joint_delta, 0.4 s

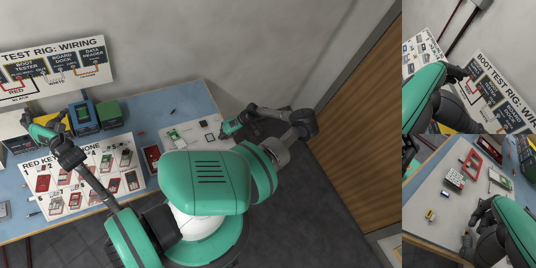R joints 90 85 -133 86 148 -48 -114, 314 -438 12, 1 1 -100, 28 96 2, 6, tips 17 32 106, 18 62 108, 6 43 74, -10 40 66, -22 39 60. L joints 26 -8 5 133 -11 -76 73, 541 239 460, 86 -44 -27, -47 -88 -4, 96, tips 15 12 123, 21 -106 124, 4 -106 125, -13 -107 122, -28 -104 102. Torso joints 341. Base. Camera -147 215 1326, 36 -36 -86, -56 -82 11

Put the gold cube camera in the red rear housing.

R487489499490519507484500t500500500i500500500m500500500r500500500l500500500 B500500500
